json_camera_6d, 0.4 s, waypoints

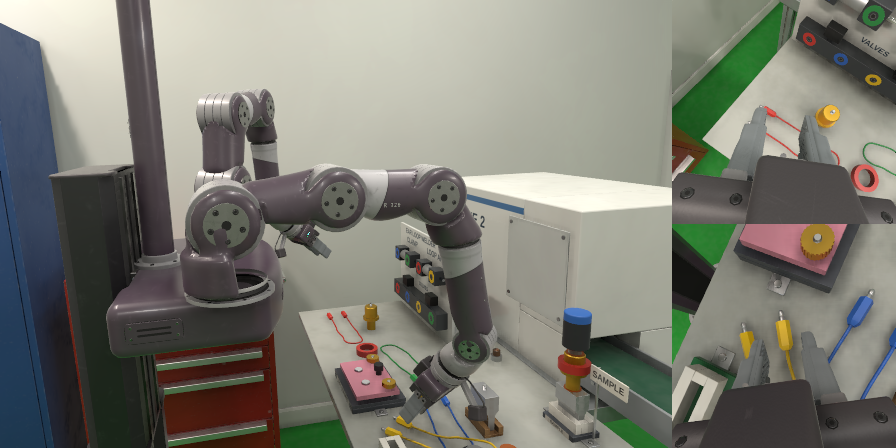R 154 368 949, -39 75 53, 69 -14 70, 34. L -43 81 1431, 60 55 58, 63 13 -77, 34. Base. Camera 594, -3 -98 -19
{"right": {"position": [0.154, 0.368, 0.949], "rotation": [-0.606, -0.645, 0.466, 0.695, -0.143, 0.705], "gripper": 0.034}, "left": {"position": [-0.043, 0.081, 1.431], "rotation": [0.498, -0.825, 0.268, 0.626, 0.127, -0.770], "gripper": 0.034}, "base": [0.000, 0.000, 0.000]}

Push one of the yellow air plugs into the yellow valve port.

{"right": {"position": [0.145, 0.391, 0.963], "rotation": [-0.607, -0.643, 0.467, 0.695, -0.146, 0.704], "gripper": 0.034}, "left": {"position": [-0.043, 0.081, 1.431], "rotation": [0.497, -0.825, 0.268, 0.626, 0.127, -0.770], "gripper": 0.034}, "base": [0.000, 0.000, 0.000]}
